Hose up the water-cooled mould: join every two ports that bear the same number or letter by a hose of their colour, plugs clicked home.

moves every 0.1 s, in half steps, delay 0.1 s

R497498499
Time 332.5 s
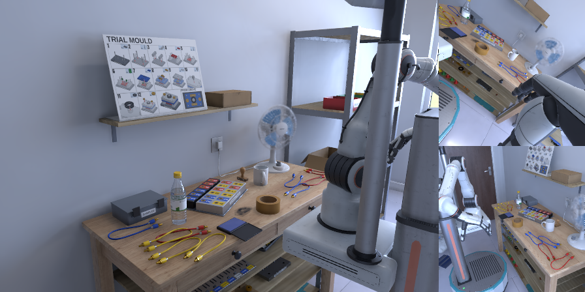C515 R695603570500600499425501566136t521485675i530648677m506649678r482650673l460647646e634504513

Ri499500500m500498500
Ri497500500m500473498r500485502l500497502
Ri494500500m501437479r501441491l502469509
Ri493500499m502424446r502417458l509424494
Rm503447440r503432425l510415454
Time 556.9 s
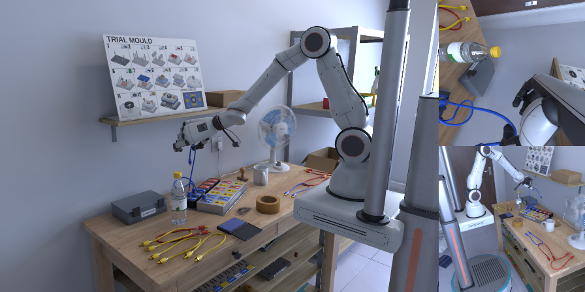C515 R461596600455563563416495445025t524534655i524599657m509562606r486557594l470555585e583486537

Ri501494500
Rt500502500
Rt500505500i500495500
Ri500494500
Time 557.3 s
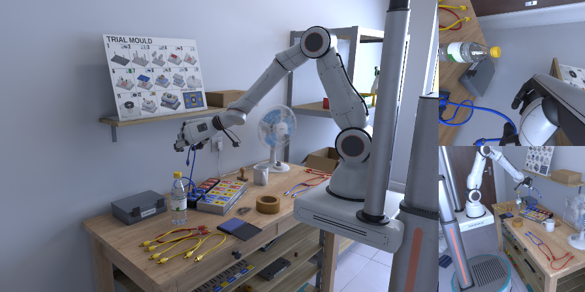C515 R461596600455563563416495445019t525536655i525593657m509562606r486557594l470555585e583486537

Rt500504500
Rt500503499i501494499
Rt500503499i501494499
Rt499504500
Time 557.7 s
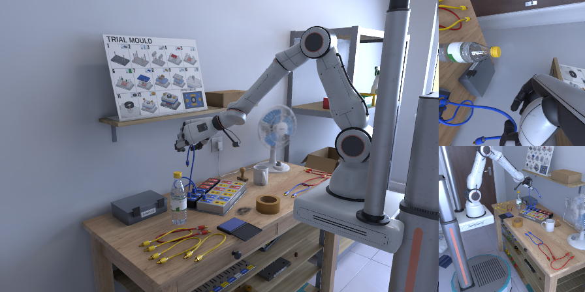C515 R461596600455563563416495445011t525542655i525586657m509561606r486557594l470555585e583486537

Rt499504500i500495500
Rt499504500i500496501
Rt499505499i500496500
Rt500505500i501495500
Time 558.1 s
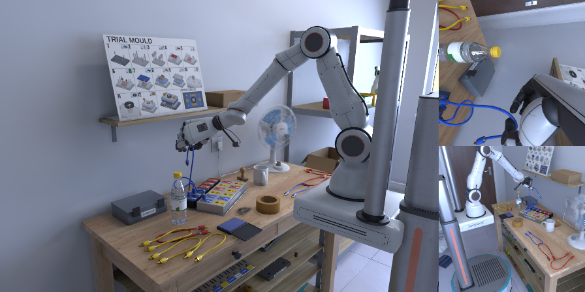C515 R461596600455563563416495445003t525546655i526581657m509561606r486557594l470555585e583486537

Rt500505500i501495500
Rt500505500i501495500
Rt499505499i500495499
Rt499505499i500495499
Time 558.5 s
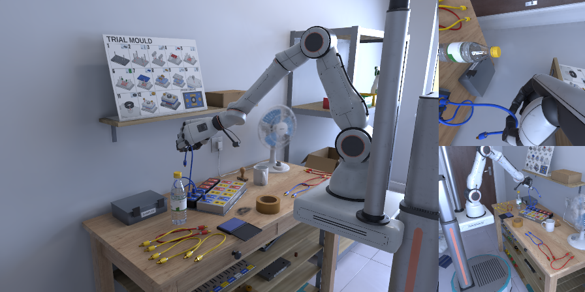C515 R461596600455563563416495445000t525552655i527575657m509561606r486557594l470555585e583486537

Rt499505499
Rt500505499
Rt500505499
Rt500506499
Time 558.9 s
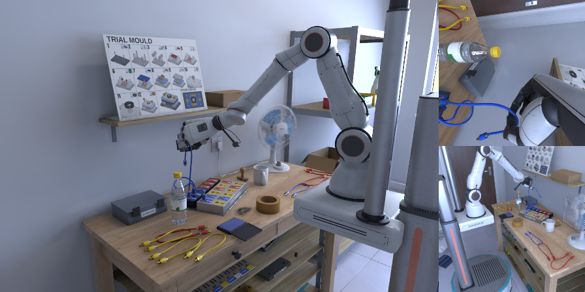C515 R461596600455563563416495445000t525556656i527573657m509561606r486557594l470555585e583486537

hold
Rt500506499
Rt500507498i501496498
Rt500504497m499500499
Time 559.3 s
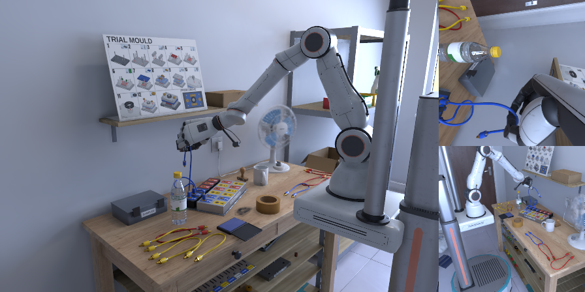C515 R461596600455563563416495445000t524558656i526574658m509562606r486557594l470555585e583486537

Rt501506496i502493496m500500496r500501497l500500497
Rt501509494i502491494m500499495r500500496l501500496
Ri501491494m500500495r500500496l501501496
Ri501491495m500500495r500500496l501501496
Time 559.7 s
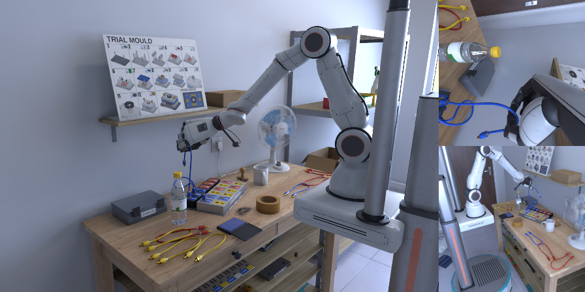C515 R461596600455563563416495445000t525558655i527573657m509561601r486557591l470556581e583486537

Rm500500495r500500496l501501496
R513500499500502500500m500500496r500501496
R527504499500504500500m500500496r500501496l500501497
R538508498500506500500m500500496r500501496l500501497
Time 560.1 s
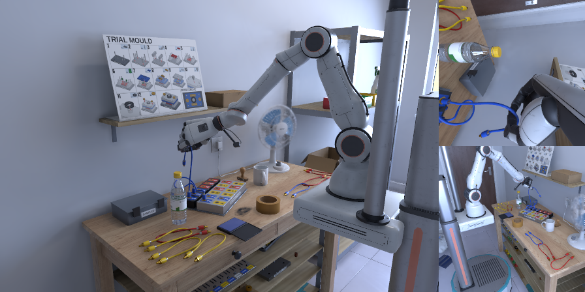C515 R463596600456563564416495446000t524558655i527573657m509561595r486557586l470557577e583486537

R545512498500508500500m500500496r499501496l500501497
R547514499500508500500m500501497r499501497l500501497
R547514499500510500500m500502498r499502498l500501498
R549514498499510498500m500502498r500502498l500501499
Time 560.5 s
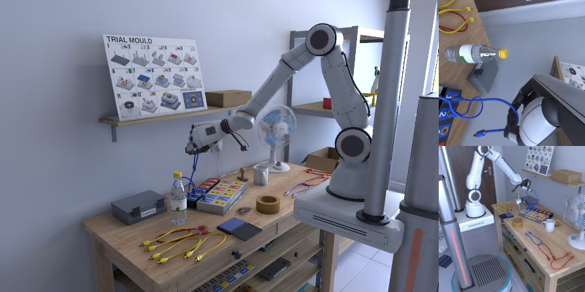C515 R472599600459563566413495451000t524558655i527573657m509562591r486558581l469559573e586484535

R547514499499510498500
R547514499500510500500r500502499
R547514499500508500500
R545514498500508500500
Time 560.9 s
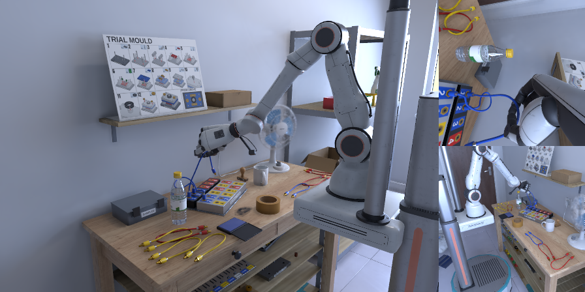C515 R483603599464564568410495458000t524558655i527573657m509564589r486561580l469559572e590482533

R543512499499510498500
R538510499501508497500
R531508499502506499500
R520504498
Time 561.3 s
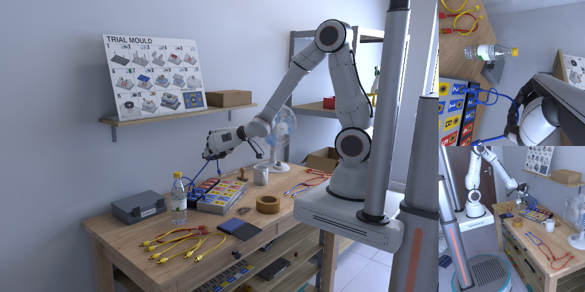C515 R491606600468564570407495463000t524558655i527573657m509564589r486561580l469559572e593481532

hold
hold
R502498499
hold
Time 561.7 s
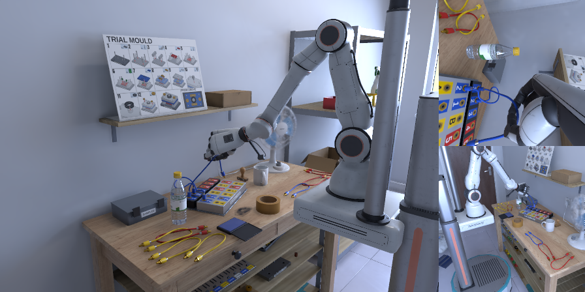C515 R493606600469563571407495464000t524558655i527573657m509564589r486561580l469559572e594481532

hold
hold
hold
hold
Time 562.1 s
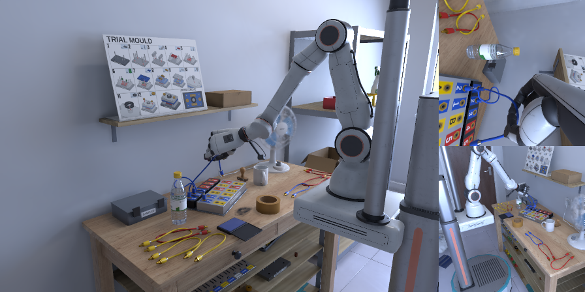C515 R493606600469563571407495464000t524558655i527573657m509564589r486561580l469559572e593481532

hold
hold
hold
hold
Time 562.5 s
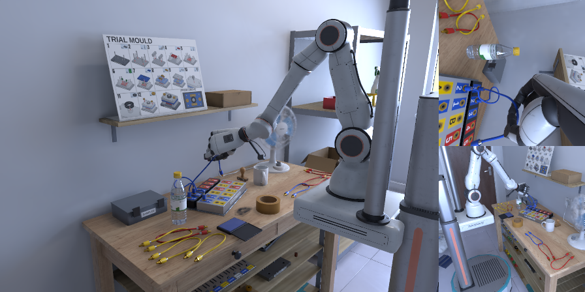C515 R493606600469563571407495464000t524558655i527573657m509564589r486561580l469559572e593481532

hold
hold
hold
hold
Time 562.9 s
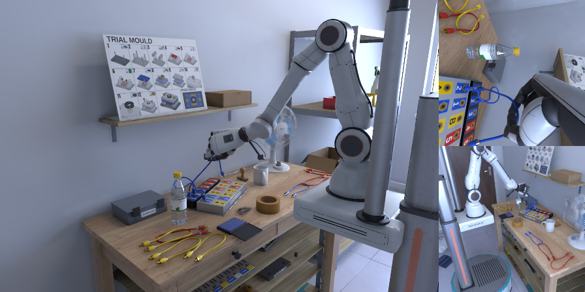C515 R493606600469563571407495464000t524558655i527573657m509564589r486561580l469559572e593481532

hold
hold
hold
hold
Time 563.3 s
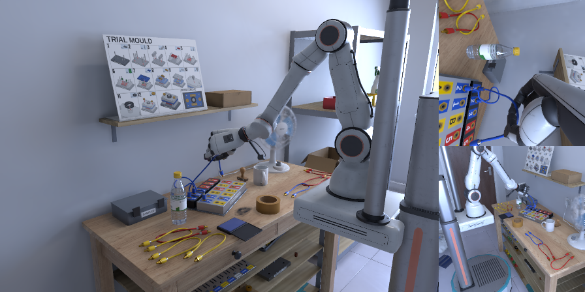C515 R493606600469563571407495464000t524558655i527573657m509564589r486561580l469559572e593481532

hold
hold
hold
hold
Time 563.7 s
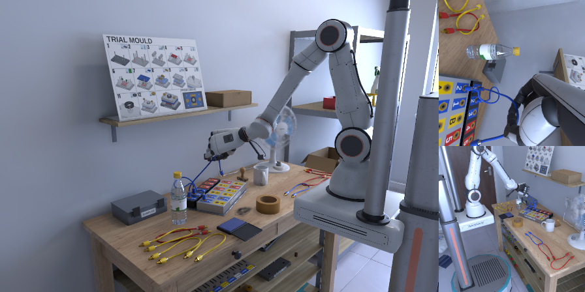C515 R493606600469563571407495464000t524558655i527573657m509564589r486561580l469559572e593481532

hold
hold
hold
hold
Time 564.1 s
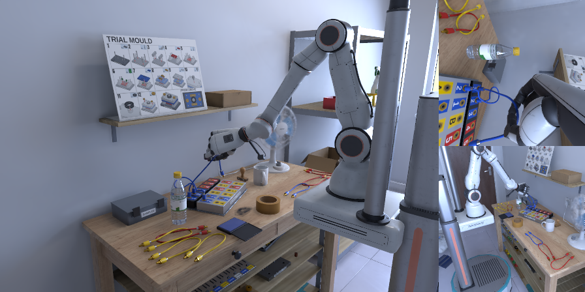C515 R493606600469563571407495464000t524558655i527573657m509564589r486561580l469559572e593481532

hold
hold
hold
hold
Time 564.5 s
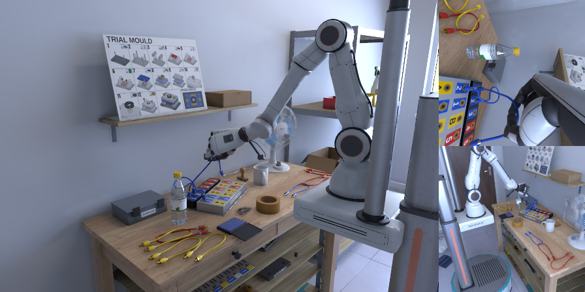C515 R493606600469563571407495464000t524558655i527573657m509564589r486561580l469559572e593481532

hold
hold
hold
hold
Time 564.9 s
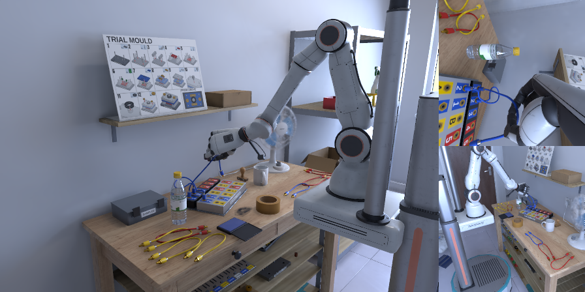C515 R493606600469563571407495464000t524558655i527573657m509564589r486561580l469559572e593481532

hold
hold
hold
hold
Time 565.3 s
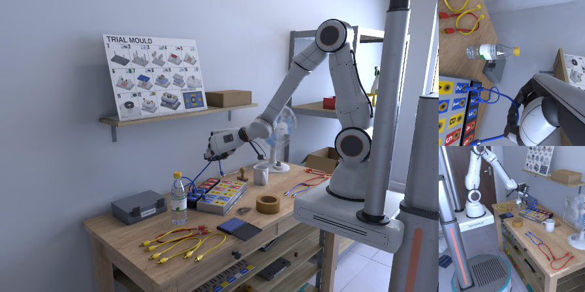C515 R493606600469563571407495464000t524558655i527573657m509564589r486561580l469559572e593481532

R502514492
R503530485
R503542480
R501544481
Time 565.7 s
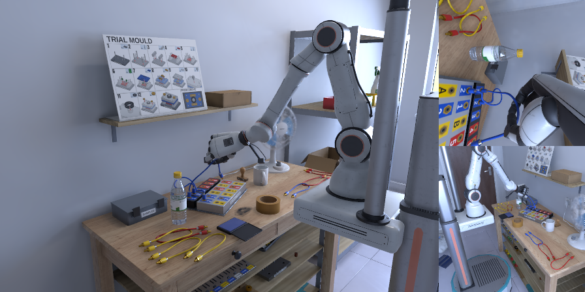C515 R493611597469563571407495464000t524558655i527573657m509564589r486561580l469559572e591482533

R501540481
R502534483
R503528485
R501520490
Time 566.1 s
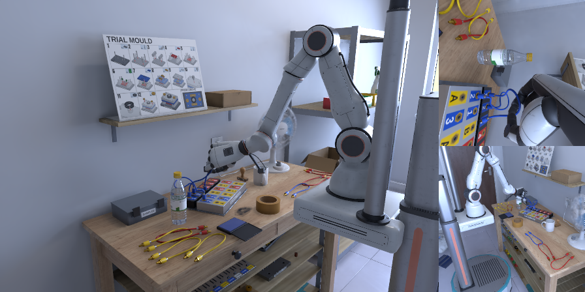C515 R493619594469563571407495464000t524558655i527573657m509564589r486561580l469559572e584485536

R502510495
hold
hold
hold
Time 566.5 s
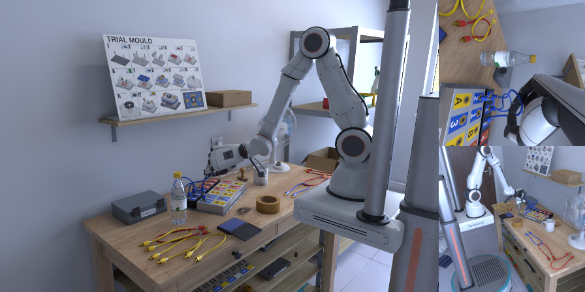C515 R493622593469563571407495464000t524558655i527573657m509564589r486561580l469559572e582486537

hold
hold
hold
hold
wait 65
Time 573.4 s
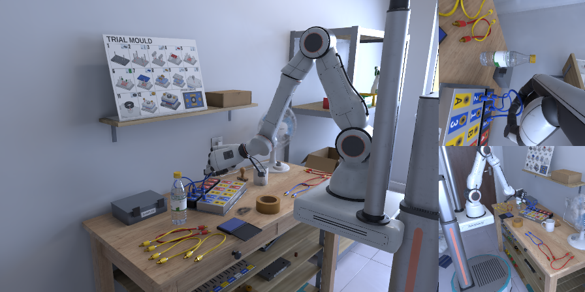C515 R493622593469563571407495464000t524558655i527573657m509564589r486561580l469559572e582486537

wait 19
R504480503
R507462508
R513456516
R518458524
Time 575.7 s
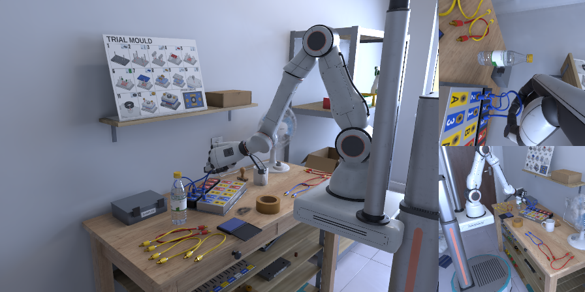C515 R493618593469563571407495464000t524558655i527573657m509564589r486561580l469559572e585484535

R522466531
R525476532
R525486529
R521494522
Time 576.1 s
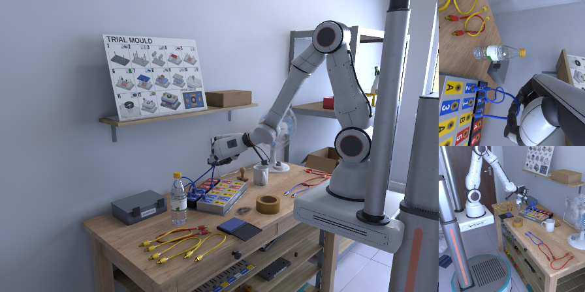C515 R497611599469563571407495464000t524558655i527574657m509564589r486561580l469559572e592482534

R511498512
R506498503
hold
R504498498
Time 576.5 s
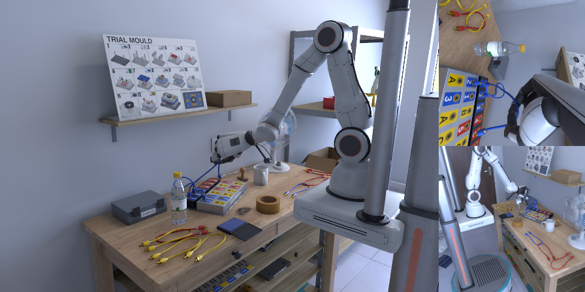C515 R500611603469563571407495464000t524558655i527574657m509564589r486561580l469559572e593482535

hold
hold
hold
hold
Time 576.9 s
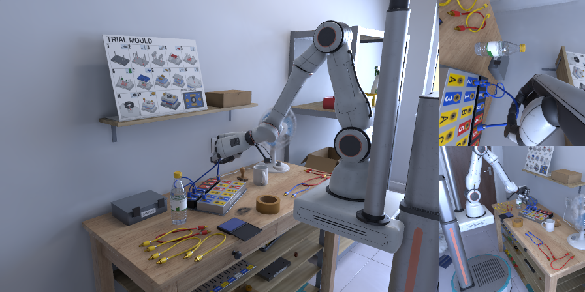C515 R500611603469563571407496464000t524558655i527574657m509564589r486561580l469559572e593482535

hold
hold
hold
hold
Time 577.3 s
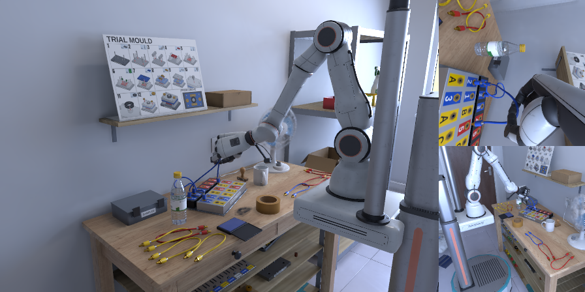C515 R500611603469563571407496464000t524558655i527574657m509564589r486561580l469559572e593482535

hold
hold
hold
hold
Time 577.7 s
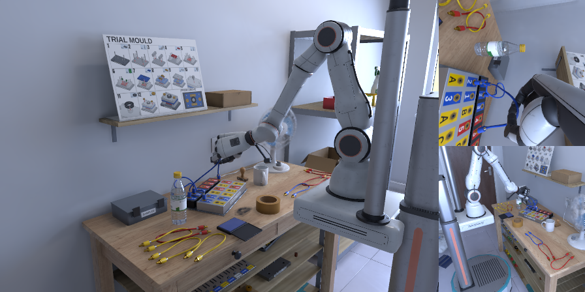C515 R500611603469563571407496464000t524558655i527574657m509564589r486561580l469559572e593482535

hold
hold
hold
hold
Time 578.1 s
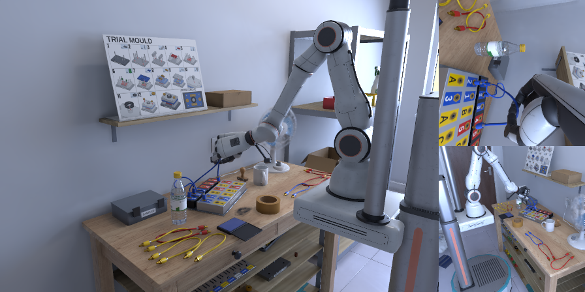C515 R500611603469563571407496464000t524558655i527574657m509564589r486561580l469559572e593482535

hold
hold
hold
hold
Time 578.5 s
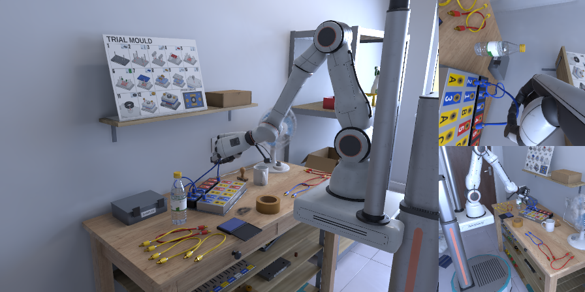C515 R500611603469563571407496464000t524558655i527574657m509564589r486561580l469559572e593482535

hold
hold
hold
hold
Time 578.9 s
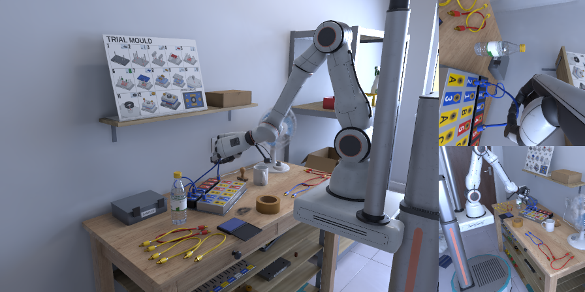C515 R500611603469563571407496464000t524558655i527574657m509564589r486561580l469559572e593482535

hold
hold
hold
hold
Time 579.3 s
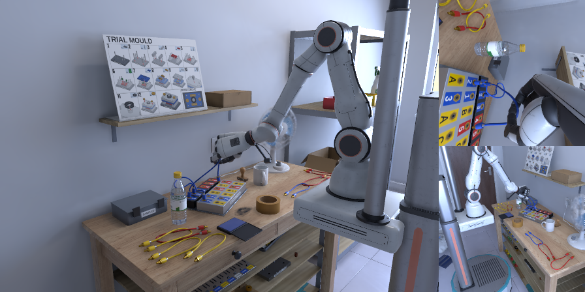C515 R500611603469563571407496464000t524558655i527574657m509564589r486561580l469559572e593482535

hold
hold
hold
hold
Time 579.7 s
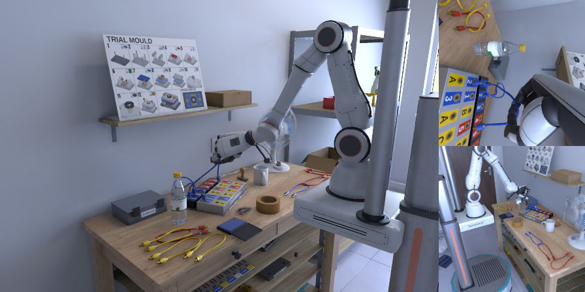C515 R500611603469563571407496464000t524558655i527574657m509564589r486561580l469559572e593482535

hold
hold
hold
hold
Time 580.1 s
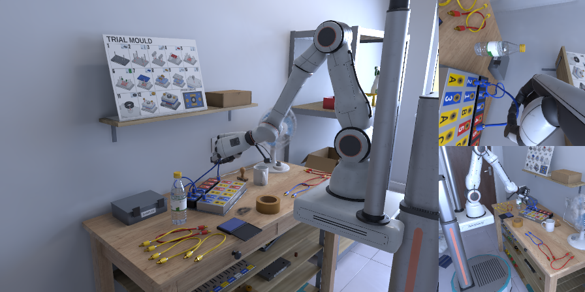C515 R500611603469563571407496464000t524558655i527574657m509564589r486561580l469559572e593482535

hold
hold
hold
hold
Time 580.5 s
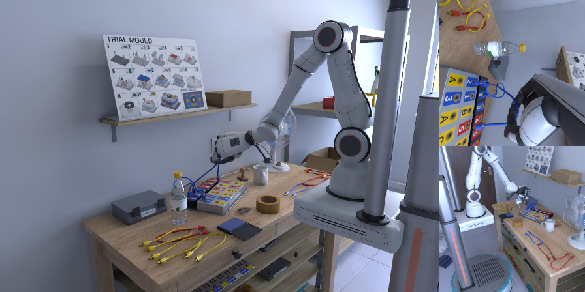C515 R500611603469563571407496464000t524558655i527574657m509564589r486561580l469559572e593482535

hold
hold
hold
hold
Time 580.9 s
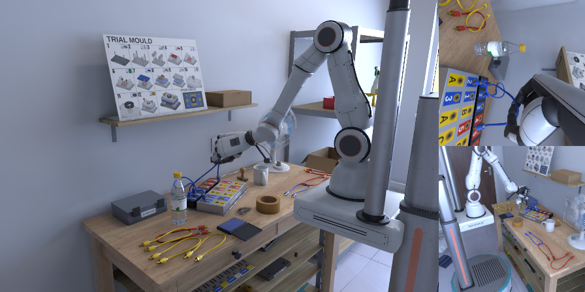C515 R500611603469563571407496464000t524558655i527574657m509564589r486561580l469559572e593482535

hold
hold
hold
hold
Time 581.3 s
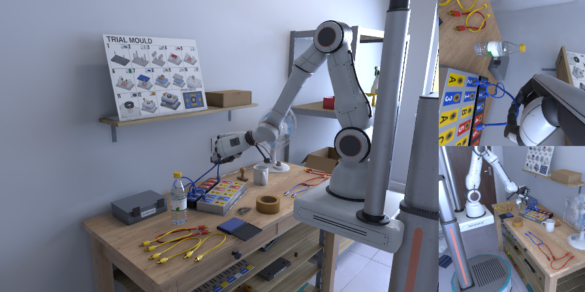C515 R500611603469563571407496464000t524558655i527574657m509564589r486561580l469559572e593482535

hold
R510506497
R519516497
R521522497
R520522496
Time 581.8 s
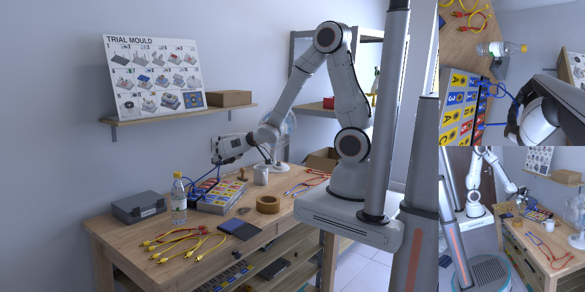C515 R501613603469563571407496464000t524558655i527574657m509564589r486561580l469559572e593482535

R520522496
R520520496
R517518498
R514514497
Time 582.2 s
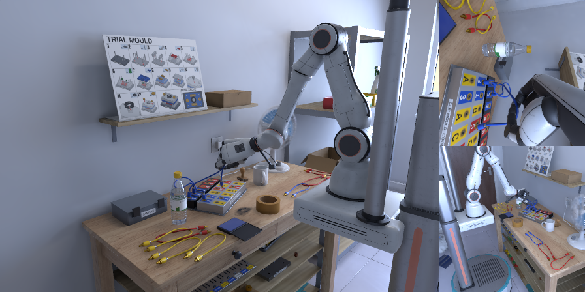C515 R505618602469563571407495464000t524558655i527574657m509564589r486561580l469559572e591483538

hold
R506500499
hold
hold
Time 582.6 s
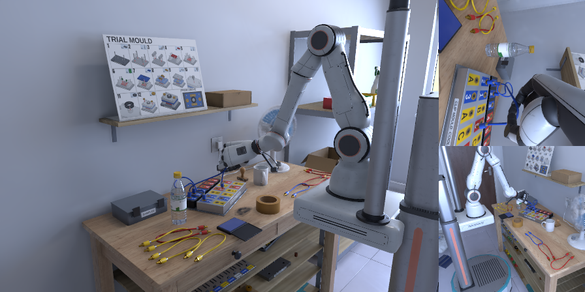C515 R507620602469563571407495464000t524558655i527574657m509564589r486561580l469559572e590484540

hold
hold
hold
hold
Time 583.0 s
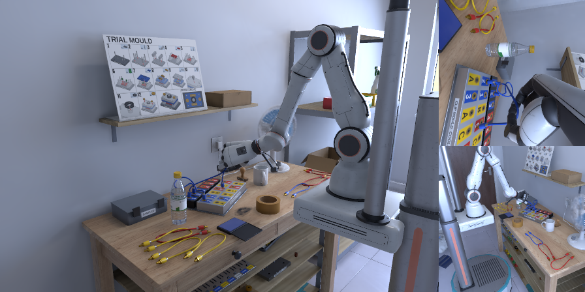C515 R507620602469563571407495464000t524558655i527574657m509564589r486561580l469559572e590484540

hold
hold
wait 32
R497500499t501507497i501493496
R494502501t498495505i498505504m500500503r500498503l501499502
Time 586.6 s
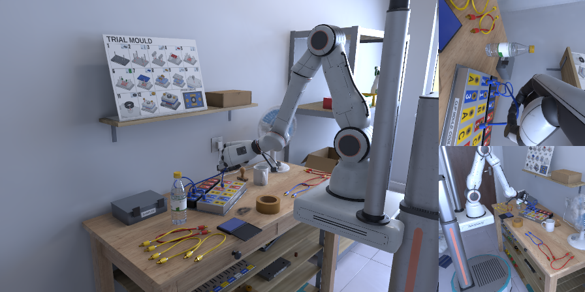C515 R507620602470563571407495464000t524558655i527574657m509564589r486561580l469559572e590484540

R493502504t497478512i496524511m500498511r500498505l501497506
R493504504t498468513i496532511m500499509r500498508l501497510
R491504505t498474508i496531508r500499506
R490504503t499486503i498521504m499500507l501499505
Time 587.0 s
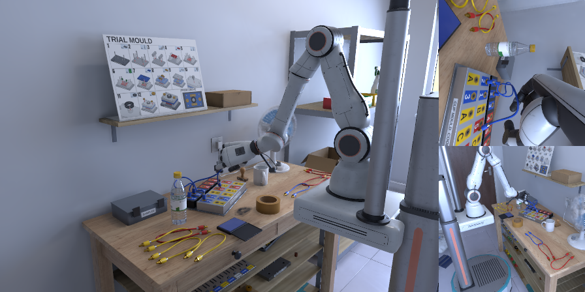C515 R505621603469564571407495464020t522538666i523596668m509562598r486559585l469556579e588485541

R490502503t499496500i498513502r500500503l500500503
R491504505t500498500i500502500r500500503
R491504505i501494499r500500503
R491504505i501492499r500499502
